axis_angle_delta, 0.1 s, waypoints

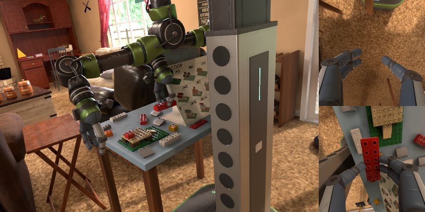R 150 139 155, 4 -1 -100, 99 -14 4, 25, tips 0 -21 144, 12 21 146, -12 21 146. L 71 499 140, 0 0 -100, -100 0 0, 42, tips 0 30 145, 12 -29 146, -12 -29 147. Base. Camera -550 734 462, 74 -59 -33, -65 -75 -13

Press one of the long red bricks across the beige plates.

right position: -0.1 0.0 -1.7; rotation: 0.31 -0.45 -0.84 0.3; gripper: 1.1; thumb: 0.0 2.8 -1.2; index: 0.0 -2.6 -1.0; middle: 0.0 -2.6 -1.0
left position: 0.0 0.0 -1.7; rotation: -0.32 0.94 0.14 0.4; gripper: 4.2; thumb: 0.0 -0.1 -0.1; index: 0.0 0.0 -0.1; middle: 0.0 0.0 0.0
base: 0.0 0.0 0.0
